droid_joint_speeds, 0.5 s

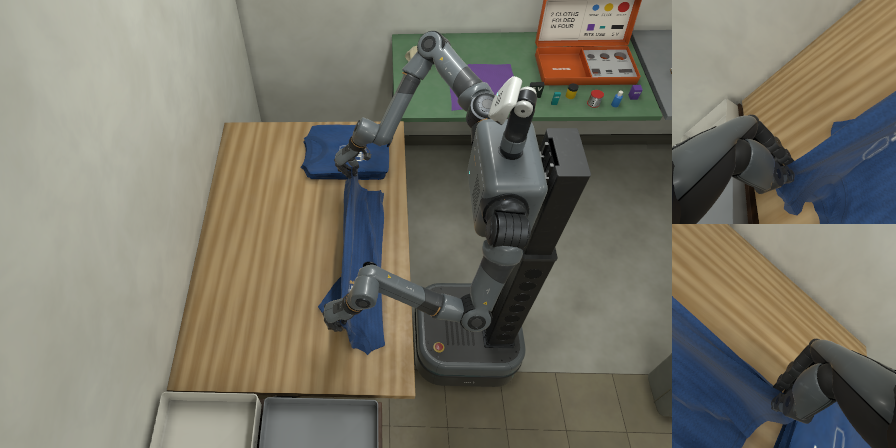R joints 91 82 -124 120 50 -36 78, 522 -273 145, -22 0 -98, 98 3 -22, 2, tips 16 31 124, 24 49 125, 6 50 125, -13 48 121. L joints 6 24 0 111 20 -87 12, 537 334 151, -13 0 -99, -99 -3 13, 0, tips 15 -37 124, 24 -52 125, 6 -52 125, -13 -48 121. Torso joints 745. Base. Camera 443 1104 1758, 6 -58 -81, -100 -4 -5

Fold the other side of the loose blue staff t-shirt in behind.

[-0.11, -0.30, 0.04, -0.36, 0.20, 0.11, -0.10, 1.00, 0.000, 0.000, 0.000, 0.000, 0.000, 0.000, 0.000, 0.000, 0.000, 0.000, 0.000, 0.000, 0.21, 0.00, -0.08, -0.43, 0.02, 0.10, -0.02, 1.00, 0.000, 0.000, 0.000, 0.000, 0.000, 0.000, 0.000, 0.000, 0.000, 0.000, 0.000, 0.000, 0.000, 0.000, 0.000, 0.000]
